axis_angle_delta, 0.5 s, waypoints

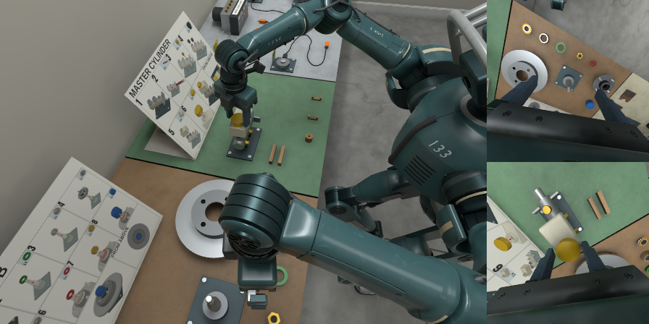R 563 -144 964, 0 0 -100, -80 59 0, 52. L 507 305 1110, 0 0 -100, 0 100 0, 110. Base. Camera 500 429 1593, 6 -55 -83, -100 -2 -6

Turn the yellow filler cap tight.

right position: -2.3 -0.4 4.4; rotation: 0.00 0.01 1.00 6.1; gripper: 8.0
base: 0.0 0.0 0.0
